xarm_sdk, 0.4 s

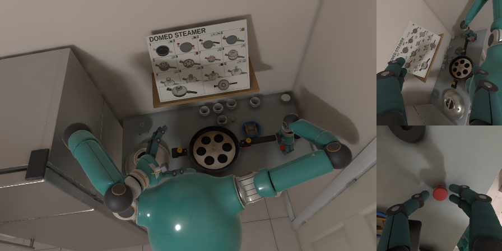R 312 -498 879, -2 -1 -100, -97 -25 3, 38, tips 0 -28 145, 12 27 147, -12 27 146. L 103 10 1434, 70 -55 -45, -67 -29 -68, 126, tips 0 75 145, 12 -74 147, -12 -74 147. Base. Camera -279 -93 2178, 53 5 -85, -11 -99 -12
right.set_servo_cartesian([312.4, -498.3, 878.6, 178.5, 0.1, -75.3])
right.set_gripper_position(258)
right.move_thumb(0.0, -28.2, 145.2)
right.move_index(11.5, 27.1, 146.7)
right.move_middle(-11.5, 27.3, 146.4)
left.set_servo_cartesian([103.0, 9.9, 1433.9, -123.6, -35.3, -107.4])
left.set_gripper_position(850)
left.move_thumb(0.0, 75.1, 145.4)
left.move_index(11.5, -74.1, 146.5)
left.move_middle(-11.5, -74.1, 146.5)
base.move(0.0, 0.0, 0.0)

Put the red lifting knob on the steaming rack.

right.set_servo_cartesian([312.3, -498.4, 878.8, 178.6, 0.1, -75.3])
right.set_gripper_position(189)
right.move_thumb(0.0, -22.7, 145.2)
right.move_index(11.5, 20.5, 146.8)
right.move_middle(-11.5, 20.9, 146.4)
left.set_servo_cartesian([103.1, 9.9, 1433.9, -123.6, -35.3, -107.4])
base.move(0.0, 0.1, 0.0)
